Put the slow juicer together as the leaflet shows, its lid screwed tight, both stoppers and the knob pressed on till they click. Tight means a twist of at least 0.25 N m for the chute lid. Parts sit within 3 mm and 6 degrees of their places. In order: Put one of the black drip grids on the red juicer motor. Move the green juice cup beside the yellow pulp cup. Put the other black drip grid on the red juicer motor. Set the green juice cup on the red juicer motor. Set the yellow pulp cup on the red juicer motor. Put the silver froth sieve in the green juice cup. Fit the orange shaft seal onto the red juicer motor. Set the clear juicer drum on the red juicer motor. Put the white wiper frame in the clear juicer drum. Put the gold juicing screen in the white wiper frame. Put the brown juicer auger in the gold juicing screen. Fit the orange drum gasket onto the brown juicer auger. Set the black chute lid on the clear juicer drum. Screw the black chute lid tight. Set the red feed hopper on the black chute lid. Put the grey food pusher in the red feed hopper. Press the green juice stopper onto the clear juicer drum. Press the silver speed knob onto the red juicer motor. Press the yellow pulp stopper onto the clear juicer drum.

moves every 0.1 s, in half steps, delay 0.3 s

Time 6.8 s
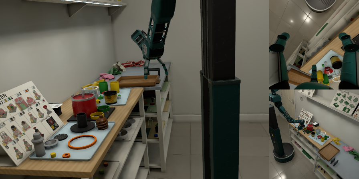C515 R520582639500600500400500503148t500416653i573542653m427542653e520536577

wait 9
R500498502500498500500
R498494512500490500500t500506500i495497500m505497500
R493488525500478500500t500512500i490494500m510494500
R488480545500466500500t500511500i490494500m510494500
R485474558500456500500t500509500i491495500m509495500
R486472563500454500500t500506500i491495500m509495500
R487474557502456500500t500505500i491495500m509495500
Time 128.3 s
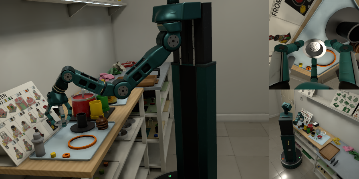C515 R400610546500600500600500495068t500459653i537521652m463521652e475581563

hold
hold
hold
hold
R504496503500502500500
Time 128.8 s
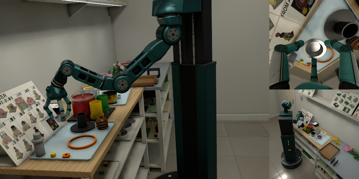C515 R400604546500600500600500495068t500459653i537521652m463521652e475573563

R509488520500506500500
R514478543500510500500t500506498i494496499m506496498
R523466571500516500500
R533458596500522500500
R540458611500526500500
R545460618500528498500
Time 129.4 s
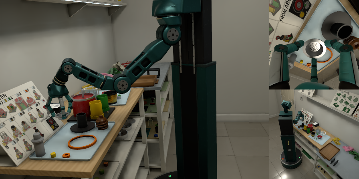C515 R402601551500600500600500491068t500459653i537521652m464521652e476575565

R553470618500530498500
R561482619500532498500
R563492620500534498500
R563498620502534498500
R561500619502532498500
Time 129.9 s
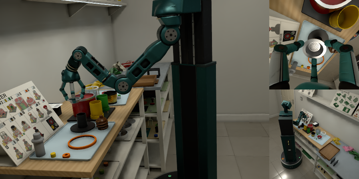C515 R413591580499600499595501467067t500459652i537521652m464521652e478579578

R559502621500532498500
R553508618500530498500
R549516609500528498500
R537524584500522498500
R526532556502514498500
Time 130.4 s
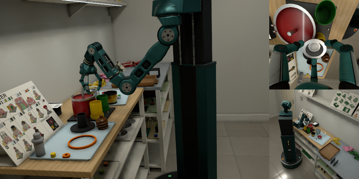C515 R430590612499600499580501440067t500459652i537521652m464521652e484585594

R513538527502508498500
R504536511
R502524502t500505499i494495499m506496499
hold
R500500500
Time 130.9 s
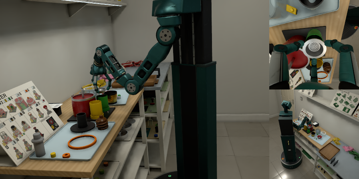C515 R439597632500600499568500427067t500459652i537521652m464521652e492589602

hold
Ri494495499m506496499
Ri494495499m506496499
R500502500i494495499m506496499
R500506498i494495499m506496499
R500510498i494495499m506496499
R498512500i494495499m506496499
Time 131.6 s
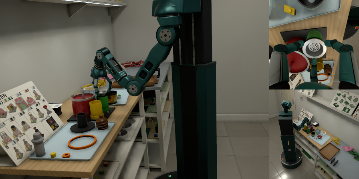C515 R439600632500600500568500427068t500459652i537521653m464521652e493590602

R498510500i494495499m506496499
R500508500i494495499m506496499
R500506500i494495499m506496499
R500504500i494495499m506496499
R500506498i494495499m506496499
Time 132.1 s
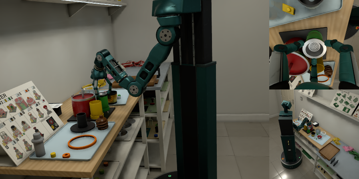C515 R439603632500600500568500427068t500459652i537521653m464521652e495591601

R500508498i494495499m506496499
R500508500i494495499m506496499
R500506500i494495499m506496499
R502504500i494495499m506496499
Ri494495499m506496499
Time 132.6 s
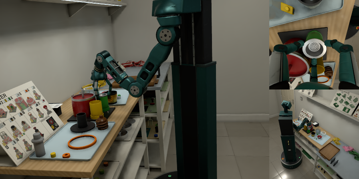C515 R439605632500600500568500427068t500459652i537521653m464521652e496592601

R500500500i494495498m506496499
Ri494495498m506496499
Ri494495499m506496499
Rt500503500i497497500m503498500
Rt500501500i500500501m501500500
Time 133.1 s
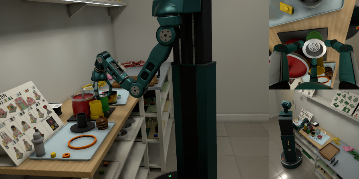C515 R439606632500600500568500427068t500459652i537521652m464521652e496592601

Rt500499500i501500500m499500500
Rt500498500i501501500m499501500
Rt500498500i502501500m498501500
Rt500497500i502501500m497501500
Rt500496500i504502500m496502500
Rt500496500
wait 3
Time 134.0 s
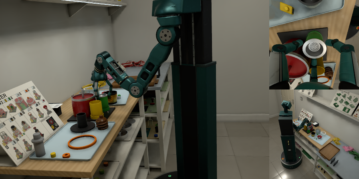C515 R439606632500600500568500427077t500454652i541523653m460523652e496592601

R500498500
R500492500
R500482500
R500478500
R500478500
R500484500
R500492500
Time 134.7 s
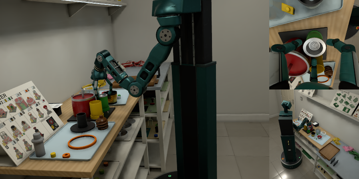C515 R439603632500600500568500427080t500452652i542524653m458524652e495592601

hold
hold
R498482487500498500500t500503500i497498499m502499500
R493468470500494500500t500508500i493496499m507496500
R485468438500488500500t500512500i489494500m510494500
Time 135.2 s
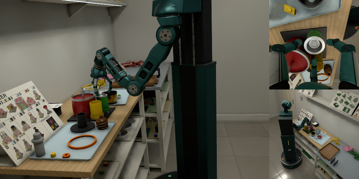C515 R439601632500600500568500427080t500452652i542524653m458524652e493590602

R480478409500484500500t500512500i490494500m510494500
R476488390500480500500t500512500i490494500m510494500
R474498379500478500500t500501500i497498500m504498500
R474506377500478500500t500504499i495497499m505497499
R476512378498476500500t500502500i499499500m501499500
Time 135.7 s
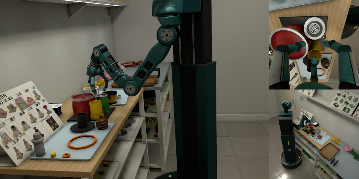C515 R436594617500600500575500434056t500465652i531518652m468518652e489588597

R478516376498474500500t500504500i496498500m504498500
R482520377498474500500t500501500i500500501m500500501
R486524377500470500500t500503499i495497499m504497499
R490530378500468500500t500502500i499499500m501499500
R490534378498466502500i497498499m503498499
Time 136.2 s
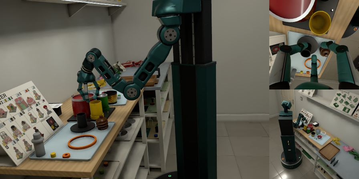C515 R429597583500600500588500453044t500471652i526515652m474515652e488589580

R488534380498466502500t500504499i494497498m506497498
R485532381498466500500t500500501i499500500m501500500
R481532381498466500500i501501501m499501501
R480534378498468502500t500498501
R477532380498468502500
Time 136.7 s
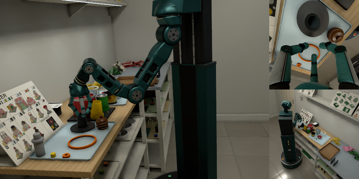C515 R425605550500600501598500482034t500474652i521512651m478512651e491589565

R477532380498468502500
R477532382498470502500
R478532390498472502500
R479528403498474502500
R485524428498480502500
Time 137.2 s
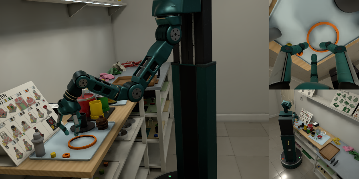C515 R420615517501600501599499513038t500472653i523514652m476514652e489583552

R488518455497488504500
R492510478
hold
hold
R500500502500500500500
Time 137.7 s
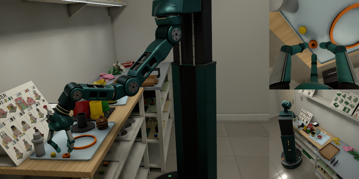C515 R416622496501600500595499531038t500472653i523514652m476514652e485572541

hold
hold
R498508502
R498516502500498500500
R498522502
R498522500
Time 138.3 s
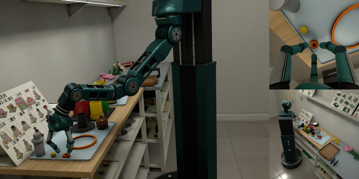C515 R416622496500600500595500531038t500472653i523514652m476514652e485572541

R500518500
R500512500
hold
R500502500
hold
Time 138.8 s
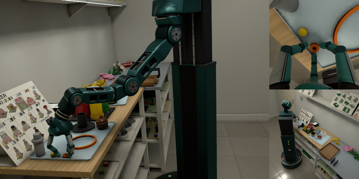C515 R415627496500600500595500532038t500472653i523514652m476514652e485572541

hold
Rt500505500i496498500m504498500
hold
Rt500505500i496498500m504498500
Rt500505500i496498500m504498500
Rt500505500i496498500m504498500
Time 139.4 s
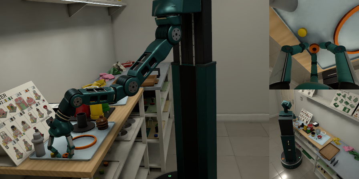C515 R415628496500600500595500532035t500475653i522513652m478513652e485572541

Rt500502499i498499499m502499499
Rt500505498i494496497m506496497
Rt500507496i491495495m509495495
hold
Rt500506497
Ri493496497m508496497
R500498500
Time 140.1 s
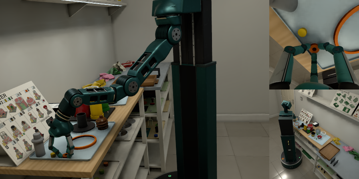C515 R415628496500600500595500532027t500479652i519511652m481511652e485572541

R500484500
R500462502
R501432508
R505406517
R508386524500502500500
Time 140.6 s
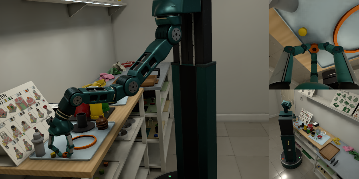C515 R415626496500600500595500532027t500479652i519511652m481511652e485572541

R509374530500510500500
R508374532502514498500
R508382532502514498500
R507400528500510498500
R505426519500506498500
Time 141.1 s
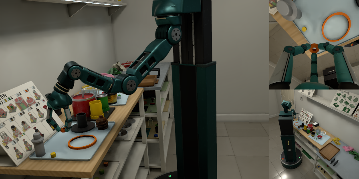C515 R417597502499600499596501527027t500479652i519511652m481511652e483570541

R502456511
R501482504
hold
hold
B500500500
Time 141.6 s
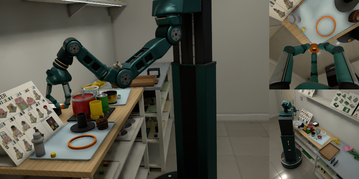C515 R418577507500600500598500521027t500479652i519511652m481511652e478562540

B499500494
B496500482
B493500468
R499498504 B490500455
R499498506 B488501443
B486501433
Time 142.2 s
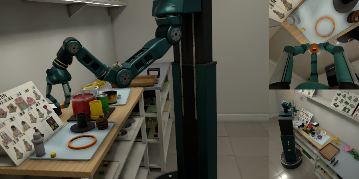C515 R417577510500600500598500519027t500479652i519511652m481511652e477561542

R499500504500502500500 B484501426
B483502420
B482502416
B481502416
B481502418
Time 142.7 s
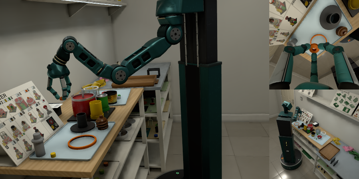C515 R408577543500600500600500499027t500479652i519511652m481511652e473561562

B483502421
B484502428
B486502438
B488501449
R501500496 B491501461
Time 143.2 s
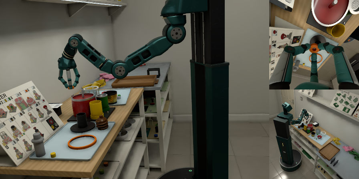C515 R407577593500600500596500471027t500479652i519511652m481511652e474561592

B494501473
R499500496 B497501487
R497500495
hold
hold
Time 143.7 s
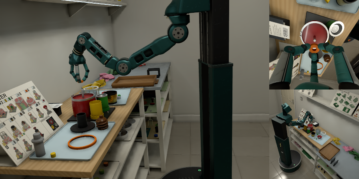C515 R413577622500600500589500454027t500479652i519511652m481511652e479561610

R500500500500498500500
hold
hold
R497494516500502500500 B500500500
R493494525
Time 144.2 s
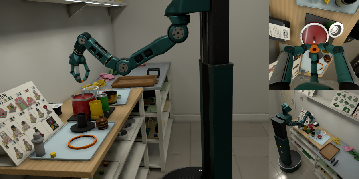C515 R413577622500600500589500454027t500479652i519511652m481511652e479561610

R496518511
R502544490
R505550483500498500500
R505540487
R501522492
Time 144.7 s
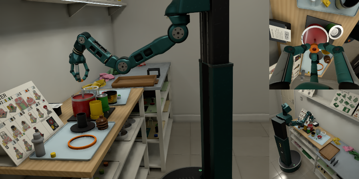C515 R412578625500600500589500454027t500479652i519511652m481511652e479561612

hold
hold
hold
hold
hold
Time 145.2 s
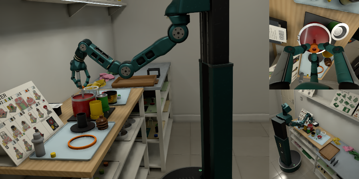C515 R413586622500600500589500455027t500479652i519511652m481511652e482566610

R502500500
hold
Ri492497497m509495496
Ri492497497
Ri492497497
Ri492497497
R500502500i492497497
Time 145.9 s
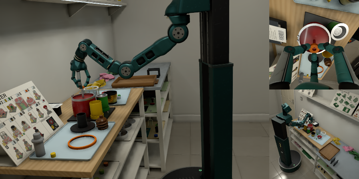C515 R413586623500600500589500455027t500479652i519511652m481511652e483566610

R500504500t500505498i492497497
R502506500i492497497
R500506500i492497497
R500506500i492497497
R500504500i492497497
R500504500i492497497
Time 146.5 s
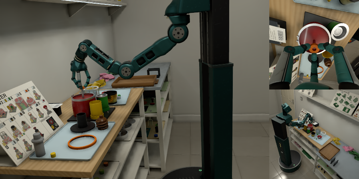C515 R413587623500600500589500455027t500479652i519511652m481511652e483567610

R500506500i492497497
R500508500i492497497
R500508500i492497497m508495496
R500508500i492497497
R500506500i492497497
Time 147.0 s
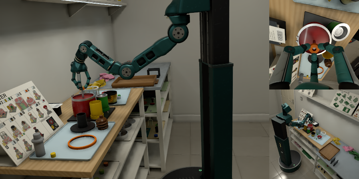C515 R413589622500600500589500455027t500479652i519511652m481511652e483568610

Ri492497497
Ri492497497
Ri492497497
Ri492497497
R500508500i492497497
R500524500i492497497
R500536500i492497497
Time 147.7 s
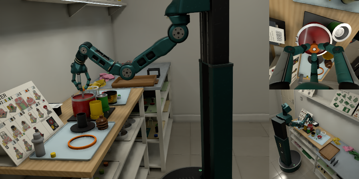C515 R413590622500600500589500455027t500479652i519511652m481511652e484568610

R500540500i492497497
R500536500i492497497
R500528500i492497497
R500516500i492497497
R502508500i492497497
